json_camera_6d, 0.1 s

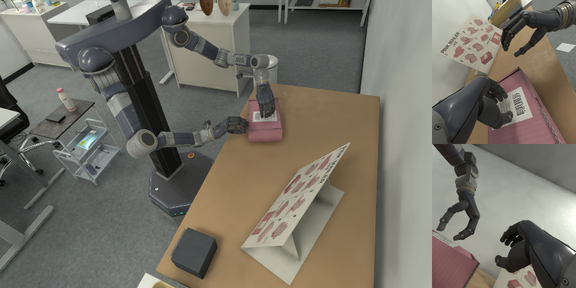R 128 -74 1139, 99 17 3, 14 -68 -72, 31, tips 15 24 125, 21 70 125, 4 70 126, -12 70 121, -28 72 109. L 226 -153 1234, 18 69 71, -3 -71 70, 31, tips 15 -24 124, 21 -70 125, 4 -70 126, -12 -71 121, -28 -72 109. Base. Camera 1694, -13 -68 -72
{"right": {"position": [0.128, -0.074, 1.139], "rotation": [0.096, -0.715, 0.693, 0.140, -0.679, -0.720], "gripper": 0.031, "thumb": [0.015, 0.024, 0.125], "index": [0.021, 0.070, 0.125], "middle": [0.004, 0.070, 0.126], "ring": [-0.012, 0.070, 0.121], "little": [-0.028, 0.072, 0.109]}, "left": {"position": [0.226, -0.153, 1.234], "rotation": [-0.984, 0.143, 0.108, -0.027, -0.713, 0.701], "gripper": 0.031, "thumb": [0.015, -0.024, 0.124], "index": [0.021, -0.070, 0.125], "middle": [0.004, -0.070, 0.126], "ring": [-0.012, -0.071, 0.121], "little": [-0.028, -0.072, 0.109]}, "base": [0.000, 0.000, 0.000]}

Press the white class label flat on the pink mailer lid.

{"right": {"position": [0.127, -0.075, 1.139], "rotation": [0.096, -0.714, 0.693, 0.140, -0.680, -0.720], "gripper": 0.031, "thumb": [0.014, 0.024, 0.125], "index": [0.021, 0.070, 0.125], "middle": [0.004, 0.069, 0.125], "ring": [-0.013, 0.069, 0.122], "little": [-0.028, 0.072, 0.109]}, "left": {"position": [0.211, -0.156, 1.233], "rotation": [-0.984, 0.143, 0.108, -0.026, -0.712, 0.702], "gripper": 0.030, "thumb": [0.015, -0.024, 0.124], "index": [0.021, -0.070, 0.125], "middle": [0.004, -0.070, 0.126], "ring": [-0.013, -0.071, 0.122], "little": [-0.028, -0.072, 0.109]}, "base": [0.000, 0.000, 0.000]}
